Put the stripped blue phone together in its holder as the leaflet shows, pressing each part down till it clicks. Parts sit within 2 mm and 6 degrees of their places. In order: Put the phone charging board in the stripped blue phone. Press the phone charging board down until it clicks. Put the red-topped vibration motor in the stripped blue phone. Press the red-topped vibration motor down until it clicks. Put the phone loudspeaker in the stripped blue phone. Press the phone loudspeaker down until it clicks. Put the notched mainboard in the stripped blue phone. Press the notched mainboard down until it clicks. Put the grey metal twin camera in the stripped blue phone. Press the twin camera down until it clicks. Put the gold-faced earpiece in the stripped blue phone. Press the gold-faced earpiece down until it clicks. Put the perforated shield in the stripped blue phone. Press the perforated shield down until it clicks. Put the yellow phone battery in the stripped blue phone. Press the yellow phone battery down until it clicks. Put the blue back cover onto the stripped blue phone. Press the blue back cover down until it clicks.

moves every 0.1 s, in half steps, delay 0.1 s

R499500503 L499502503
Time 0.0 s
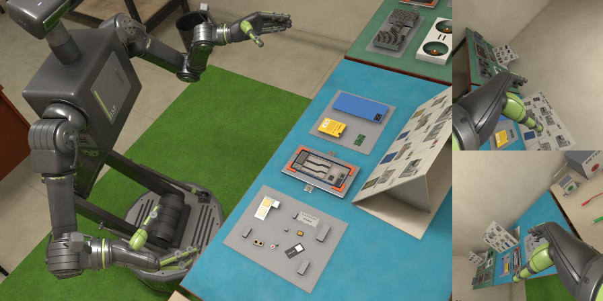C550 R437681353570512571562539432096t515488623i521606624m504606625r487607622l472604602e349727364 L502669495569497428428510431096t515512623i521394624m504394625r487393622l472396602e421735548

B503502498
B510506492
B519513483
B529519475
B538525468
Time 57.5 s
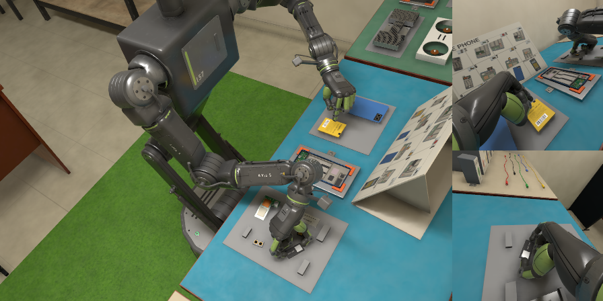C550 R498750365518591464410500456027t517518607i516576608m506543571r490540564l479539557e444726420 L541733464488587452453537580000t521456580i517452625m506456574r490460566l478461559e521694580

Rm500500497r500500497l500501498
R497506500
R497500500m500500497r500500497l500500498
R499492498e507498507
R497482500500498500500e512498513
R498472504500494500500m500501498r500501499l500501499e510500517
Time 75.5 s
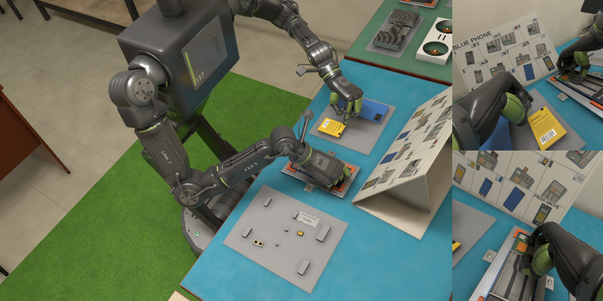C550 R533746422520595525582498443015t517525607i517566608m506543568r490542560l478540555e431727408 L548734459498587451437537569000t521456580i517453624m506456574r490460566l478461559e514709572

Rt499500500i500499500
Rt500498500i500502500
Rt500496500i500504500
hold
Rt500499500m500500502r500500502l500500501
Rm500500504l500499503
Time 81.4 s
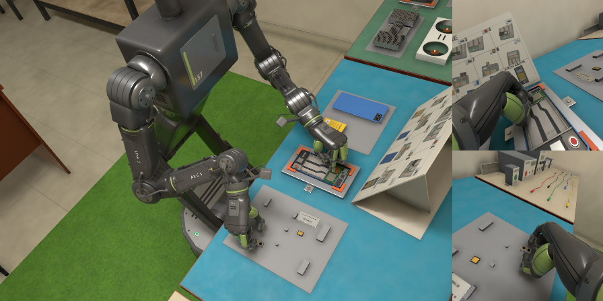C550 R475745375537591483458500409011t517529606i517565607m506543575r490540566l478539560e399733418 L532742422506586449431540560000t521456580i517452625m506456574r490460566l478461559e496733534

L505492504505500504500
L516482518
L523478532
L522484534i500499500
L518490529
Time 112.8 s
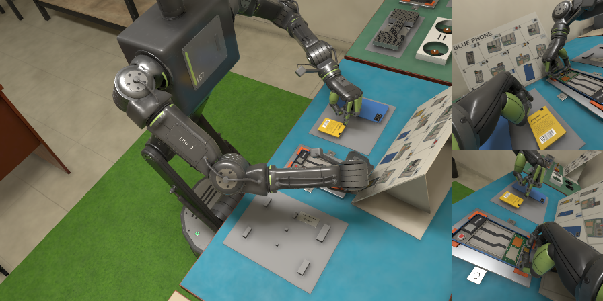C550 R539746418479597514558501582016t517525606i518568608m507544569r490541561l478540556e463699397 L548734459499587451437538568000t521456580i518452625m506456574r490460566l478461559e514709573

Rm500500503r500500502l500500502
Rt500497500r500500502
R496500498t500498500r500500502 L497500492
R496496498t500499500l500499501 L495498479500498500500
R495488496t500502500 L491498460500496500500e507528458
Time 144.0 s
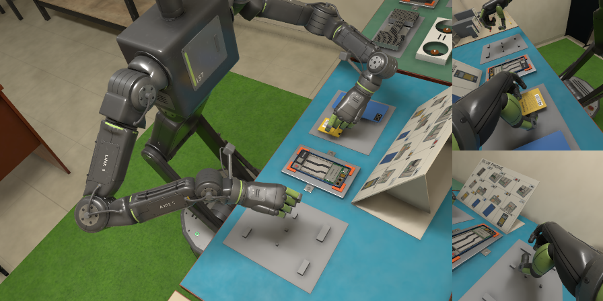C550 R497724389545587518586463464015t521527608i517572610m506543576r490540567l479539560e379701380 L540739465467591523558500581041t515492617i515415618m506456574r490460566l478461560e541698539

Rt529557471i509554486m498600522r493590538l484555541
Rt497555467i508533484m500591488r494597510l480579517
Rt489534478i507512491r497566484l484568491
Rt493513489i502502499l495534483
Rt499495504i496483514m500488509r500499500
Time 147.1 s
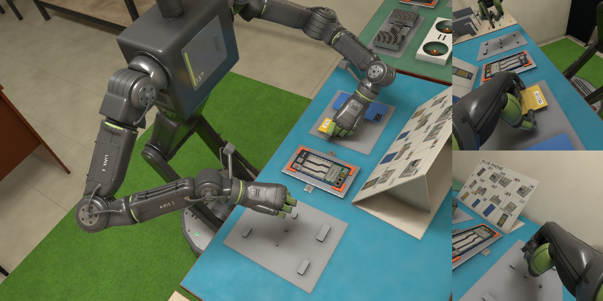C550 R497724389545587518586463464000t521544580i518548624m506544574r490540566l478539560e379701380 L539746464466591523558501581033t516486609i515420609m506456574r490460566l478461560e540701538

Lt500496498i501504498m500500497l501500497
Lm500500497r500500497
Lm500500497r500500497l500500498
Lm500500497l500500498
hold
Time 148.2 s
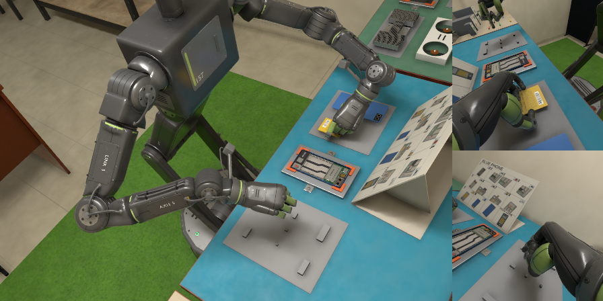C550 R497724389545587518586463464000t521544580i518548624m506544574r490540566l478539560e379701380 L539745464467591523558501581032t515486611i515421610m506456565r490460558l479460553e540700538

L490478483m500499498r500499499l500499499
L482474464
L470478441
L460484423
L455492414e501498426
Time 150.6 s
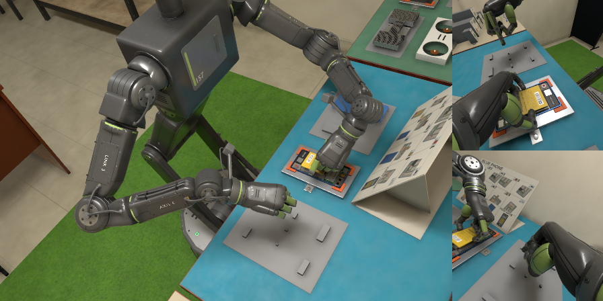C550 R497724389545587518586463464000t521544580i518548625m506544574r490540566l478539560e379701380 L522741428467591524558500581033t516486611i515421610m506455562r490458556l478458551e537701507

L498512501
L498514501
L498512501
L501508502
L501504502
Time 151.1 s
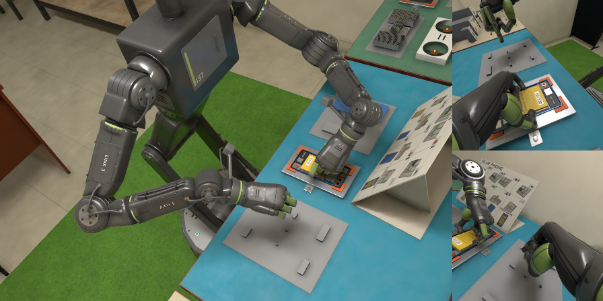C550 R497724389545587518586463464000t521544580i518548625m506544574r490540566l478539560e379701380 L521744428467591524558500581033t516486611i515421610m506455562r490458556l478458551e536702506

hold
hold
L500500503t500497500i501503500
L500496503t499500500i500501500
L500494503t500502503i500498504
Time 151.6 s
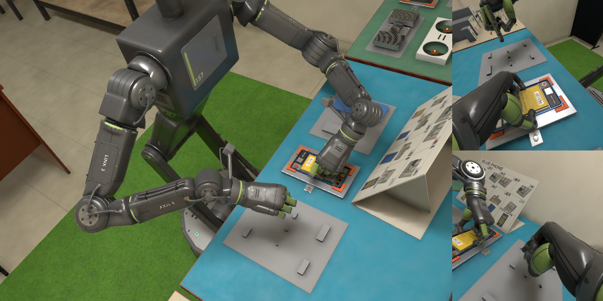C550 R497724389545587518586463464000t521544580i518548625m506544574r490540566l478539560e379701380 L521744428467591524558500581033t516486611i515421610m506455562r490458556l478458551e536702506

R501500504 L500492503t500504506i499496506
R504502516500502500500 L500492503t501502504m500501502r500501501l500501501
R515506534500504500500 L504490505t500502503i500497503m500502506r500501502
R526514557500506500500 L513486518t499501501m500502507r500501506l500501503
R538520576500508500500 L526480536500498500500t499502500m500501507r500501505l501502506
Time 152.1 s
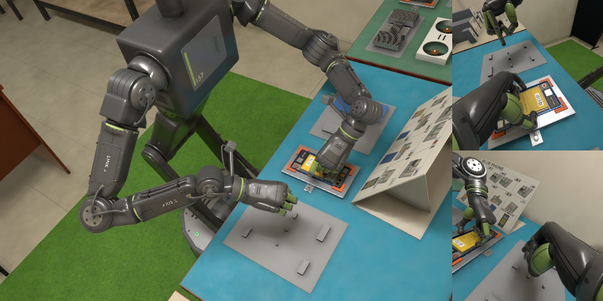C550 R499725392546587517585463463000t521544580i518548625m506544574r490540566l478539560e381705383 L521742428467591524559500581038t516489616i515417617m506456565r490459557l478459552e537702507

R545530586500510500500 L545478559m500500506
R545536591500510500500 L562480579r500500502l500500503
R543542587500510500500 L571484589r500500502l500500502e525478566
R538544576498508501500 L571490592m500500501r500500502e522476565
R525538556498506501500 L574494592m500500501r500500502e517478562
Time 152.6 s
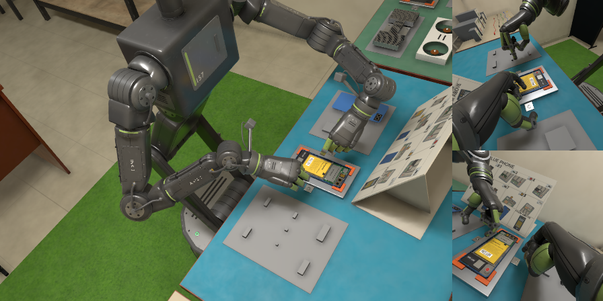C550 R510732414547587514582463456000t521544580i518548625m506544574r490540566l478539560e396726403 L535736444467592523558500582039t515491616i515416617m506457573r490460563l478460558e542698520

R516526536499504498500 L574502592r500500502l501500501e512480555
R507514517 L573508591503500500500
L570512590
R497502500 L569518589
L562520579
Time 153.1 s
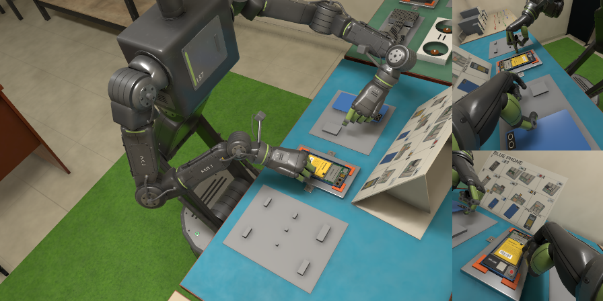C550 R515738423548587511580462454000t521544580i518548625m506544574r490540566l478539560e400731413 L555737469467591524558499582039t515491616i515416617m506457574r490460566l479461560e544694536

L545518559
L528512536
L512506516
hold
hold
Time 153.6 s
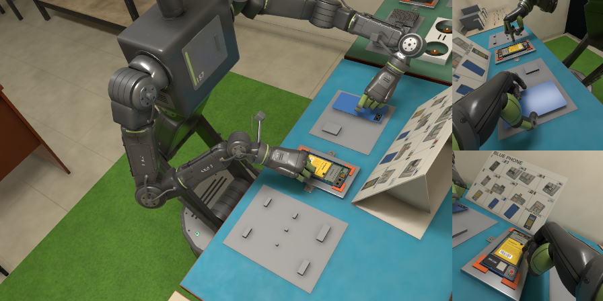C550 R515738423548587511580462454000t521544580i518548625m506544574r490540566l478539560e400731413 L566740483467591524558500582040t515491616i515416617m506457574r490460566l479461560e545692539

hold
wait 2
R496502498 L496500498
L495500496
R498502497
hold
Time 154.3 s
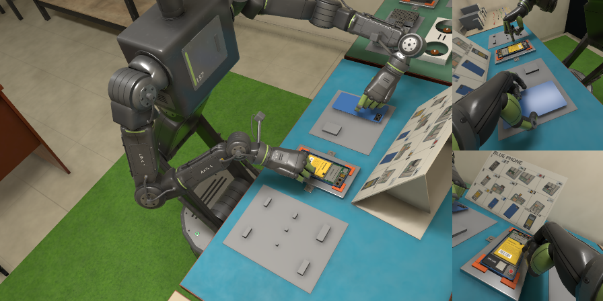C550 R515738422548587512580462454000t521544580i518548625m506544574r490540566l478539560e400731413 L566740483467591524558499582040t515491616i515416617m506457574r490460566l479461560e545692539

hold
R503504508
R508506519
R514510527
R518512529501500502500
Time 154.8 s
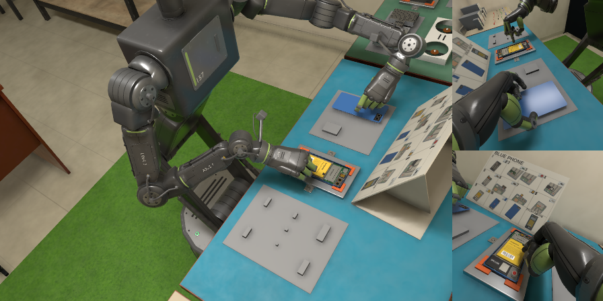C550 R516739425548587511580462454000t521544580i518548625m506544574r490540566l478539560e401732415 L566740483467591524558499582040t515491616i515416617m506457574r490460566l479461560e545692539

R515512524
R509516516
R501518509
R498520504
R496522501
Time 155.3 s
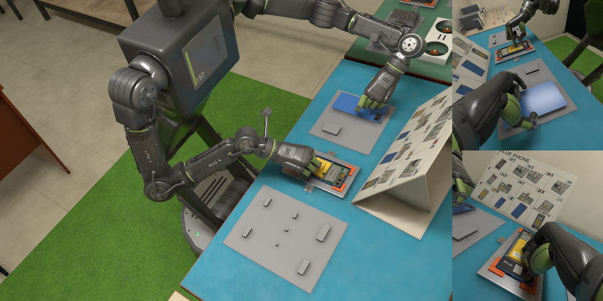C550 R520742429547587512580463453000t521544580i518548625m506544574r490540566l478539560e405734420 L566740483467591524558499582040t515491616i515416617m506457574r490460566l479461560e545692539

R496530501i499500500e493498497
R496536501e493498497
R497538500e494500502
R496538498e497502502
Ri500498499e498502501
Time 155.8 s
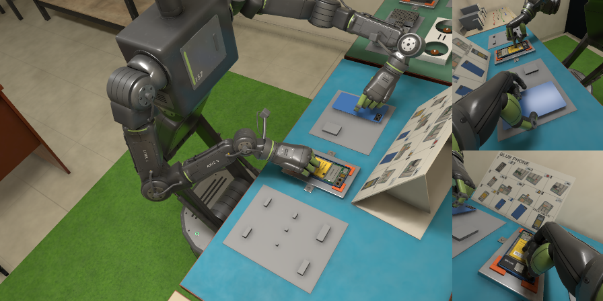C550 R519742430550586512579460454000t521544580i517549625m506544574r490540566l478539560e403733420 L565740483467591524558499582040t515491616i515416617m506457574r490460566l479461560e545692539

hold
Ri500497499
hold
hold
R498530497i501496499
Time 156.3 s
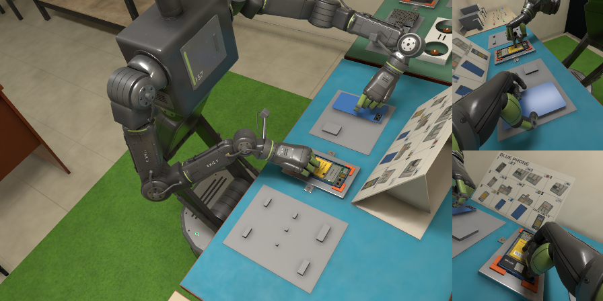C550 R519742430550586512579460454000t521544580i517550625m506544574r490540566l478539560e403734420 L565740483467591524558499582040t515491616i515416617m506457574r490460566l479461560e545692539

R499520496i501495498
R500506493
R496490491i500496499
R485480479 L499500498
R475476469t500501500i500499500
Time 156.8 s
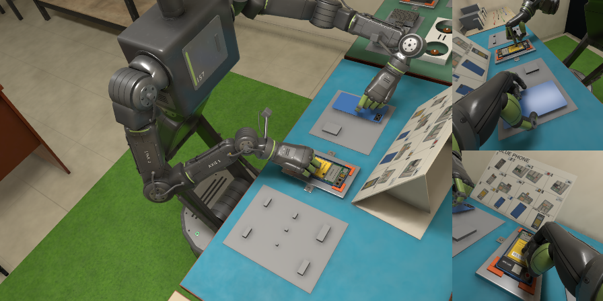C550 R519741428547587512580463453000t521543580i518545623m506544574r490540566l478539560e404733419 L566740483467591524558499582040t515491616i515416617m506457574r490460566l479461560e545692539

R473484470i500502501
R480490475i500503501
R489496485i500502501
Ri499502501
hold
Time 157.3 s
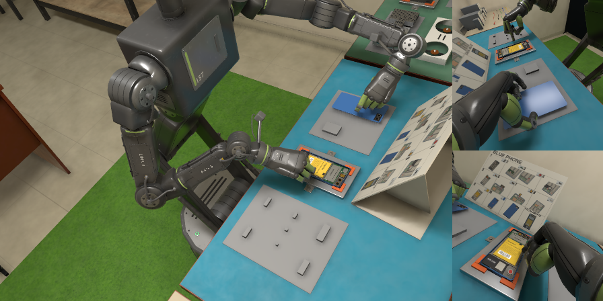C550 R515738422547587512580463453000t521544580i518547624m506544574r490540566l478539560e401731413 L566740483467591524558499582040t515491616i515416617m506457574r490460566l479461560e545692539

hold
Li500499500
Lt500502502i500497502
Lt501508506i500490506
R497502500 Lt501515508i500487508
Lt501518505i500486505
Li500489501
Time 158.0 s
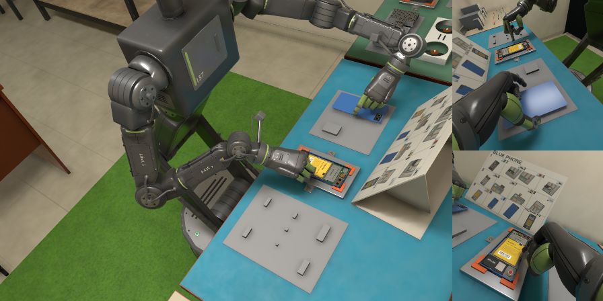C550 R515738422547587512580463453000t521544580i517547624m506544574r490540566l478539560e401731413 L566740483467591524558499582058t516502623i515403625m506457574r490460566l479461560e545692539

Lt499507500
hold
hold
R489496485 L496508498t499495501i500504501
R480490465499496498500 L494516495500502500500t500491502i501507502
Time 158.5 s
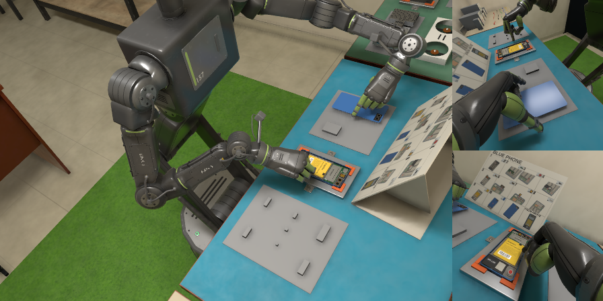C550 R515738422547587512580463453000t521544580i517547624m506544574r490540566l478539560e401731413 L566740483467591524558499582071t515512623i515396624m506457574r490460566l479461560e545692539

R467486437500492497500e464460422 L493524493t500474505i501524504m500500497r500500498l500500498
R457486415502488499500 L494524495t500490502i500505501m500500499r500500499l500500499
R452490406500488500500 L496520498t500481502i500515501m500500497r500500498l500500498
R455494409500488500500 L497518500t499474501i500518500m500500497r500500497l500500497
R465500431502490499500 Li500517500
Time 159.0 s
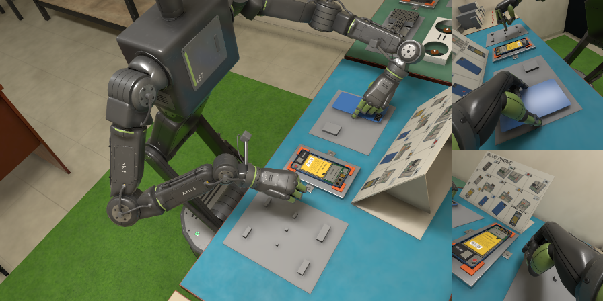C550 R505734402546587516584463460000t521544580i517547624m506544574r490540566l478539560e389719394 L565745481467591524558499581053t516502626i516413628m506457572r490460564l479460558e544694537

R476504453 Lt498476501i500513500m500500497r500500497
R488504477500498500500 Lt498478502i500511500m500500497r500500497l501499498
Lt498479502i500509500m500500497l501499498
Lt498480502i500508500m500500497r500499497l501499498
Lt498479502i500507500m500500497l500500498
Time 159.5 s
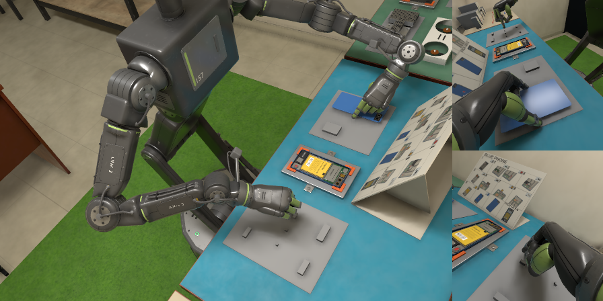C550 R501734393546587518585463463000t521544580i517547624m506544574r490540566l478539560e382708385 L565745481467591524558500581053t516503626i516414628m506456567r490460560l479460554e544694537

Li500508500m500500497r500499498l500500498
hold
R500504503 Lt498478501m500499498r499499498l500499499
R501504504
hold
Lt498481502m500499500r500498499l500499499
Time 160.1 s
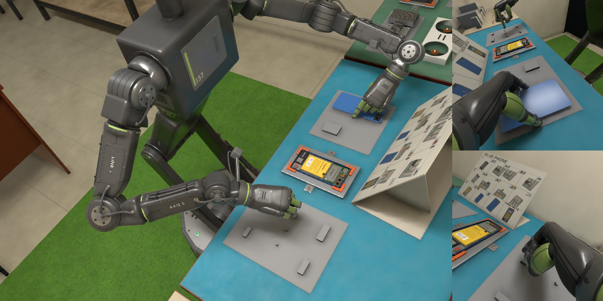C550 R501735394546587518585463463000t521544580i517547624m506544574r490540566l478539560e382708385 L565745481467591524558499581053t516503626i516413628m506456563r490458556l478459551e544694537

Lt497483502i499506500
Lt497485502i499504500
L497508502t497484502i499503500
L498504504t498481502i500505500
L500494503t498479502i500507501
L501484504t498479502i500510501
L500480507i500511500
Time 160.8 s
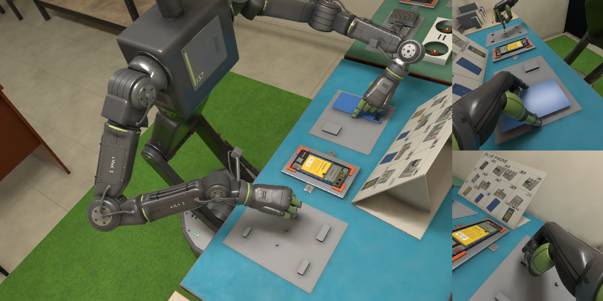C550 R501735394546587518585463463000t521544580i517547624m506544574r490540566l478539560e382708385 L565744481467591524558499581052t515501626i516412628m506455563r490457556l478458551e544693537

L501484509t501489500i500510500
L502488506t503490500
L500494503t503492500i500508500
Lt502496500i500503500
Lt501500500i500498500
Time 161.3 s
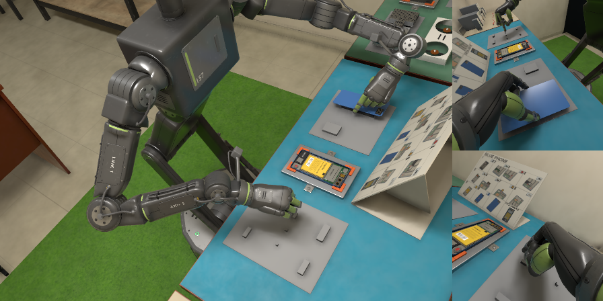C550 R501735394546587518585463463000t521544580i517547624m506544574r490540566l478539560e382708385 L566740483467591524558499581043t515493627i516415628m506455563r490457556l478458551e545692539

Lt500503499i499495499
Lt499505499i499494499r500500501l500501501
Lt499507499i499493499m500501502r500501502
L500502503t500511498i500489498m500502511r500503510l501503508
Lr500503509
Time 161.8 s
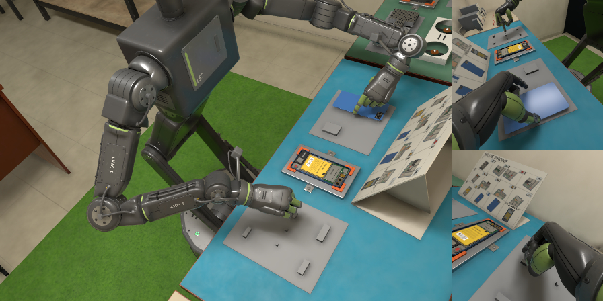C550 R501735394546587518585463463000t521544580i517547624m506544574r490540566l478539560e382708385 L566740483467591524558499581051t515498626i515408627m506455563r490457556l478458551e545692539

hold
hold
L500508503500498500500r500500501l500500501
L501516504m500500501l500500501
L501524504500498503500
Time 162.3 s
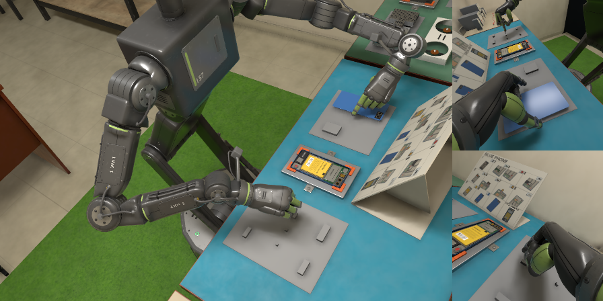C550 R501735394546587518585463463000t521544580i517547624m506544574r490540566l478539560e382708385 L566741483467591524558499582063t515506624i515400626m506457574r490460565l479461559e545692539

L500526503
L500522503500498500500
L500514503
hold
L498506501
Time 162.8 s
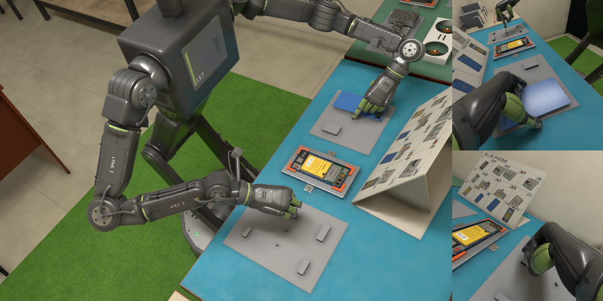C550 R501735394546587518585463463000t521544580i517547624m506544574r490540566l478539560e382708385 L566745484466591523557500582063t515506624i516399625m506457574r490460566l479461559e544694538

hold
Li499501500
Lt500494500i499504500
L498502501
L498500501i499506500e505490504
Lt499494500i499507501
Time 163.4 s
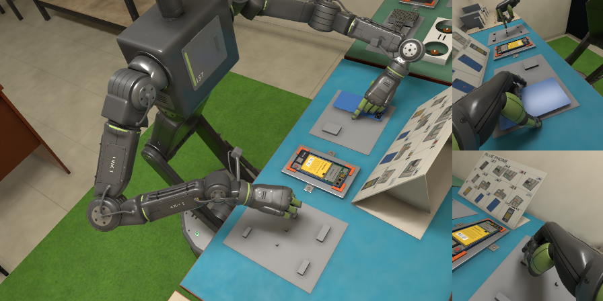C550 R501735394546587518585463463000t521544580i517547624m506544574r490540566l478539560e382708385 L566745483465591523557501582060t516503624i516399625m506457574r490460566l479461559e544694538

Lt499494500i499508500
Lt500494500
Lt500499500i500507500
L498502501i500509501
Li500509501
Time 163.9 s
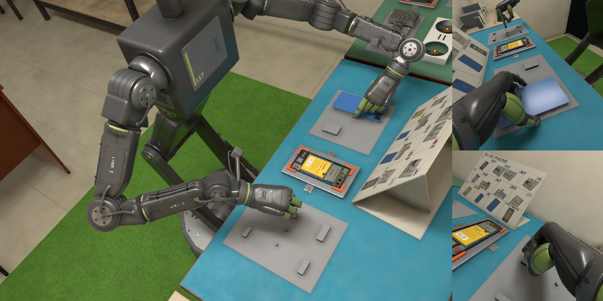C550 R501735394546587518585463463000t521544580i517547624m506544574r490540566l478539560e382708385 L566745483466591523557500582052t515498624i515405624m506457574r490460566l479461559e544693538

Li500509501
L498500504t500494501i500507501
L498496504t500487501i500513501m500500497r500500498l500500498
L498488501t501479500i501518500r500500497l501500497
L495478494t501479499i501519500m500500497
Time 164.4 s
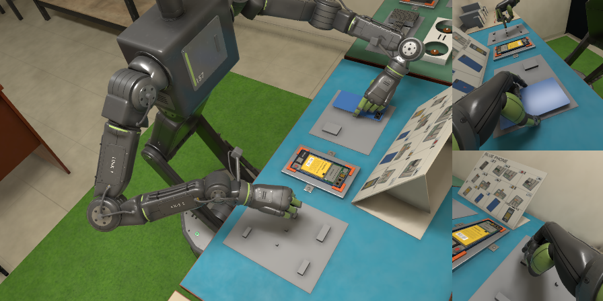C550 R501735394546587518585463463000t521544580i517547624m506544574r490540566l478539560e382708385 L566744484466591524556500583050t515498625i515409625m506457573r490460565l478461558e544693539

L485470479m500500497r500500497l501499497
L471470459m500500497r500500497
L453474438m500500497l500500498
L440478420t500481500m500500497r500500497l500500498
L432484409500502500500
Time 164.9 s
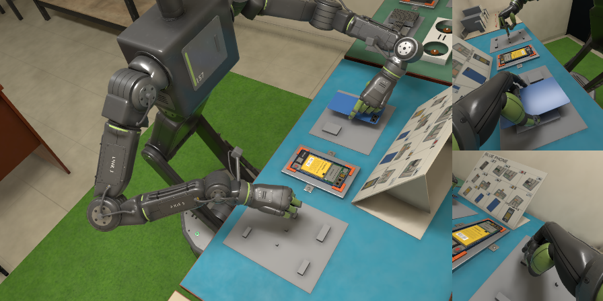C550 R501735394546587518585463463000t521544580i517547624m506544574r490540566l478539560e382708385 L559737473466591524557500582049t515497624i515409625m506457568r490460561l479460555e545693538

L431490404m500500497r500499497l500499498
L430496405e496506444
L431500407499500498500t501480500m500500497r500499498l500499498
L432506409
L432512409499502498500
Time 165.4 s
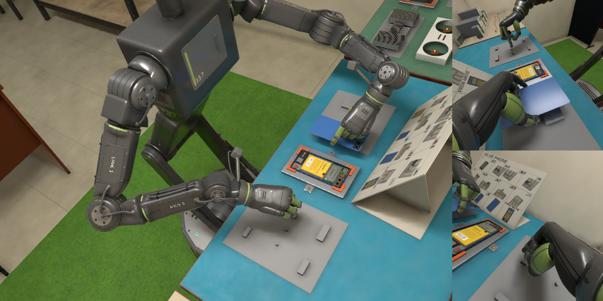C550 R501735394546587518585463463000t521544580i517547624m506544574r490540566l478539560e382708385 L541735448467591524558499582049t515497624i515409625m506457564r490459557l478459552e543696523

L434516412m500499499r499499499l500499499
L440518423
L454516442
L470512462m500499499r500498499
L486506483
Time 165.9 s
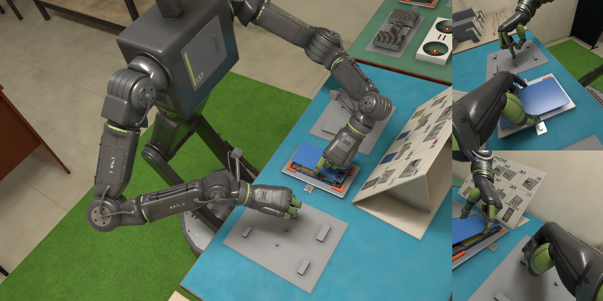C550 R501735394546587518585463463000t521544580i517547624m506544574r490540566l478539560e382708385 L526739427467591525558499581050t515497625i515409625m506456563r490458556l478458551e538699505

hold
hold
hold
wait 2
L502502503
hold
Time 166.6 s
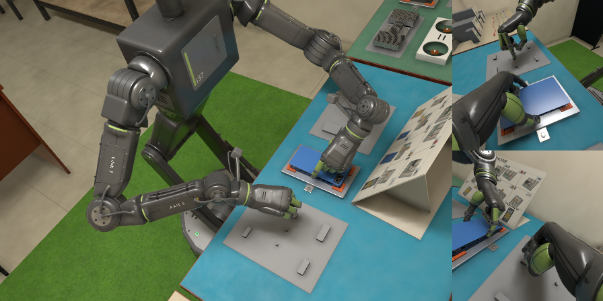C550 R501735394546587518585463463000t521544580i517547624m506544574r490540566l478539560e382708385 L524739426467591525558499581050t515497625i515409625m506455562r490457556l478458551e537699503

hold
hold
L500506503
L500510503
L498514504500498500500
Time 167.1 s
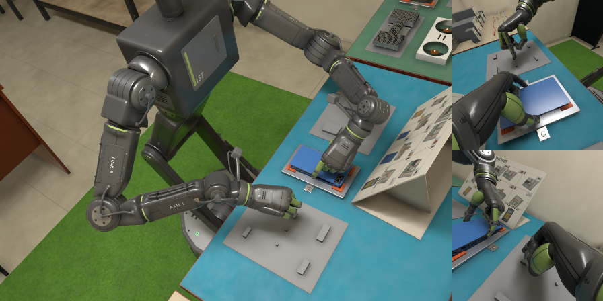C550 R501735394546587518585463463000t521544580i517547624m506544574r490540566l478539560e382708385 L525740426467591525558499581050t515497625i515409625m506455562r490457556l478458551e537699503

L498516501
L500514503
L500508503
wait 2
Lt500490500i500510500
Lt500501500i500501500
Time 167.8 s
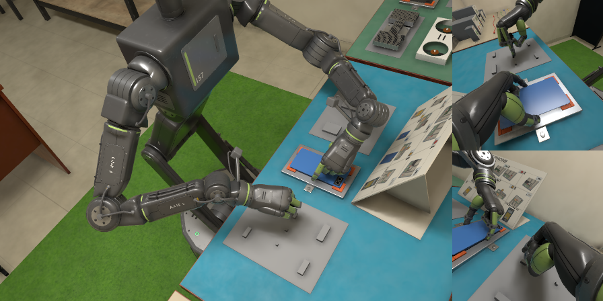C550 R501735394546587518585463463000t521544580i517547624m506544574r490540566l478539560e382708385 L525742426467591524557499582051t515498624i515408625m506455562r490457556l478458551e536700503

Lt500502500i500498500
Lt500504500i500496500
Lt500506500i500493500m500501503r500501502l500501501
Li500493500m500501506r500504504l501502505
Lr500501505l500501504
Li500500501m500500506r500501503l501502504
Li500502500m500500506r500499505l501501504
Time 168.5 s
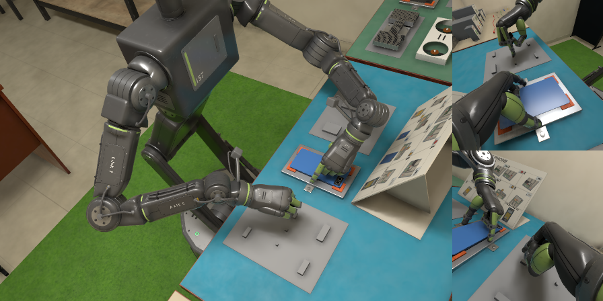C550 R501735394546587518585463463000t521544580i517547624m506544574r490540566l478539560e382708385 L525743426467591524557499582062t515505624i515399625m506456567r490460559l478460554e536701504

L500498503m500500505l501501504
L500496503l500500503
L501494502m500500502r500500502l500500502
R505500511 L506488508498494501500
R513498525500502500500 L511478519496482501500r500501501
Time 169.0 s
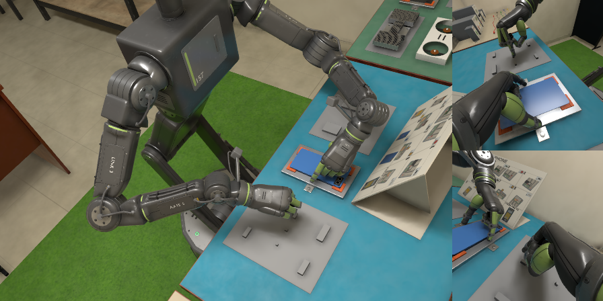C550 R501735394546587518585463463000t521544580i517547624m506544574r490540566l478539560e382708385 L525742426467591524558499582061t515505624i515401625m506456573r490459564l478461559e536700504

R528498549500506500500 L524468537490468503500r500501501e521504581
R543500573497510500500 L536462553485454503500e518506615
R551504589497512500500 L542462566482442503500e509506636
R554510592500512500500 L545464569481436501500
R546516578500512500500 L545468569480436500500
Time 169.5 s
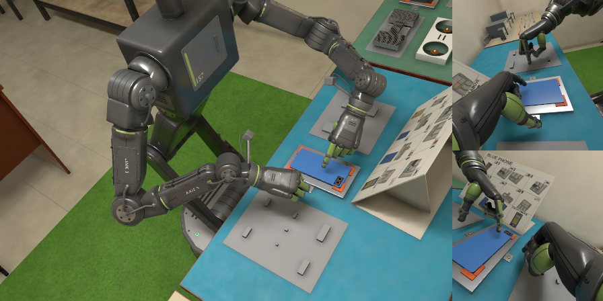C550 R510735408547587515583462458000t521544580i517547624m506544574r490540566l478539560e393723398 L532733435461592503527508596061t515505624i515401625m506456574r490460566l479461560e540702528

R532516555500508500500 L542472568480436497500
R515512531500504500500 L541478567482436496500
R504508512 L539482565483434493500
L536486563484436492500
L533490560483440490500
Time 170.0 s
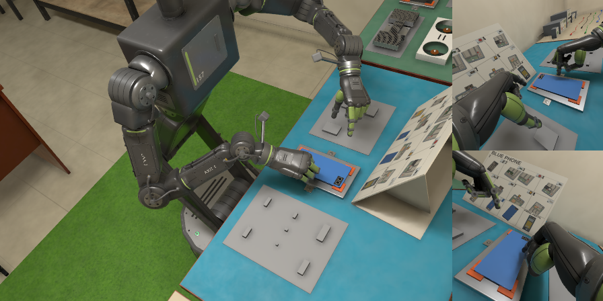C550 R517737421548587512580462453000t521544580i517547624m506544574r490540566l478539560e403732413 L545726453475591466468525591061t515505624i515401625m506456574r490460566l479461560e532697564

L528492549486450491500
L519496533493464493500
L513500518496478495500
L505504506499490498500
L500504500
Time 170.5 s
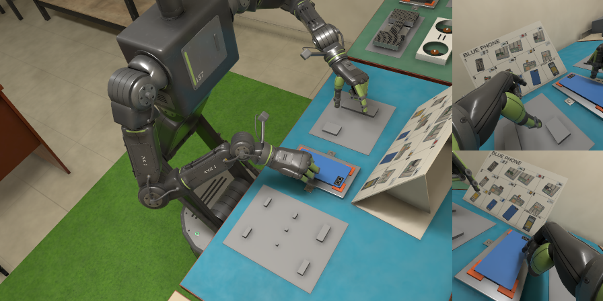C550 R517737421548587512580462453000t521544580i517547624m506544574r490540566l478539560e403731413 L552723463498587451438537569061t515505624i515401625m506456574r490460566l479461560e521697578

hold
hold
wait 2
R496502498 L496502498
hold
R498502497 L496500498
